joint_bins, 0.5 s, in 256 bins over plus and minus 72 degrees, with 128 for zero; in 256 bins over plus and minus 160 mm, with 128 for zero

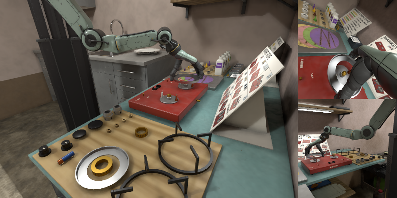R joints -71 27 70 12 -60 -17, 252 662 105, -1 4 -100, 7 100 4, 115, tips 20 -25 140, 28 136 143, 6 135 145, -16 130 144. Torso joints 755. Base. Camera 1005 258 373, -88 21 -43, 26 97 -4

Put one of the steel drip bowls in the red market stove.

128 128 122 128 134 127 255 128 128 128 128 128 128 128 128 128 128 128 128 128 128 128 128
